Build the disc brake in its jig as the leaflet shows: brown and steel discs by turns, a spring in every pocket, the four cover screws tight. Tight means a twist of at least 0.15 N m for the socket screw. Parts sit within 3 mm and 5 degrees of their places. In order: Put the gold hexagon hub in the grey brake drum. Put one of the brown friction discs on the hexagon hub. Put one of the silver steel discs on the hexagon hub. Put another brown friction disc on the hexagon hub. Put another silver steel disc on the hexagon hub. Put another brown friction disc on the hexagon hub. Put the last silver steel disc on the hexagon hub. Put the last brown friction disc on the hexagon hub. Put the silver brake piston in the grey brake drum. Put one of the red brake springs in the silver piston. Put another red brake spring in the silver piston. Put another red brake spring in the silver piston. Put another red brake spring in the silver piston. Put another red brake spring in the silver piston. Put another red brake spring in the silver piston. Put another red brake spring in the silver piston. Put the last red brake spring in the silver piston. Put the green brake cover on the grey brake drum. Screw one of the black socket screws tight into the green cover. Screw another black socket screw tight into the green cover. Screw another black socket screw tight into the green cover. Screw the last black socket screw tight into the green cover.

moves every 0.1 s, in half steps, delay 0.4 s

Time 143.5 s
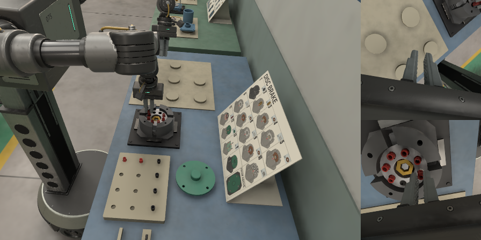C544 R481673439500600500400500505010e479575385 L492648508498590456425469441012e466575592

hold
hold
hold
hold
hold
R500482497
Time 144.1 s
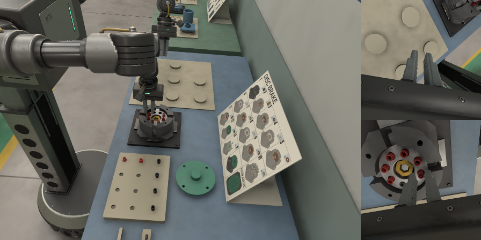C544 R481674439500600500400500505020e479576385 L492648508498590456425470441012e466575592

R499468489
R497470462
R494486432
R493498408
R492500395e472492405
R492500393e466494400
R491498394e459492400
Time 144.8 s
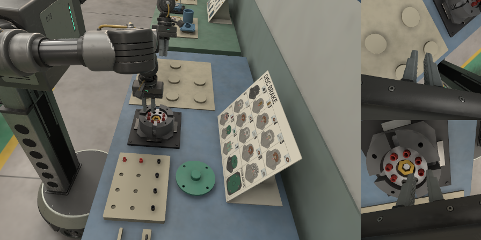C544 R481669437500600500400500505020e478573382 L492648508498590456425469441012e466575592

R489500393e453498403
R491502394e448500404
R492514400e451510419
R493528414
R496542446
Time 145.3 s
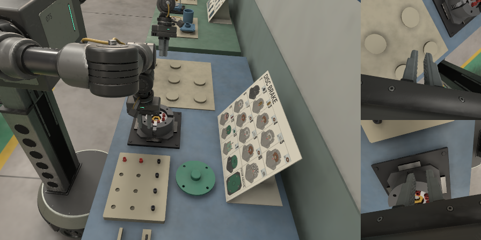C544 R479669412500600500400500505020e471572358 L492648507498590456425469441012e466575592

R497548475
R499536494
R500518500
hold
hold
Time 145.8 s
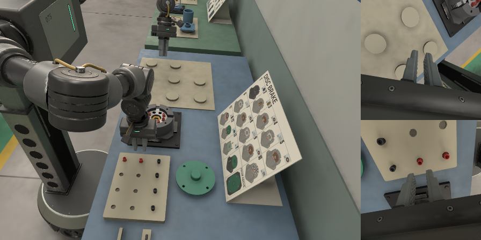C544 R477674389500600500400500505020e460575339 L492648507498590456425470441012e466575592

R500500500
hold
hold
hold
R500514500
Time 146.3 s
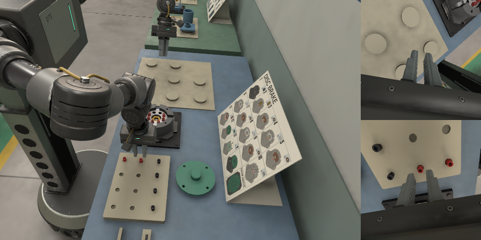C544 R477679389500600500400500505020e461579339 L492648508498590456425470441012e466575592

R502526501
R500534500
R500530500
R500520500
R500508500
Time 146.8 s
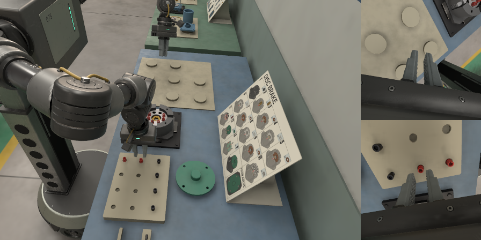C544 R478680389500600500400500505020e461580339 L492648508498590456425469441012e466575592

R499502502
hold
hold
R500500500500500500489
hold
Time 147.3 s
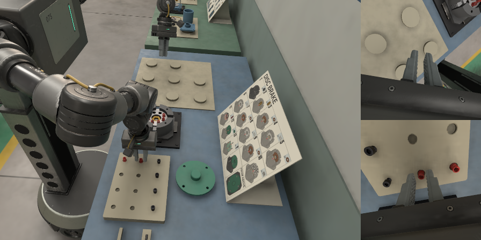C544 R478686389500600500400500505020e462584340 L492648508498590456425469441012e466575592

hold
hold
hold
hold
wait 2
R500476500500500500495
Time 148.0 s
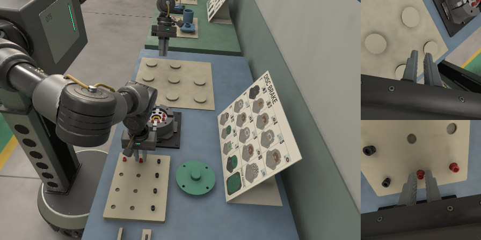C544 R478686389500600500400500505011e462584340 L492648508498590456425470441012e466575592

R500448500
R502418504e491436498
R502408514e494426505
R511418541
R519444567
R526470591
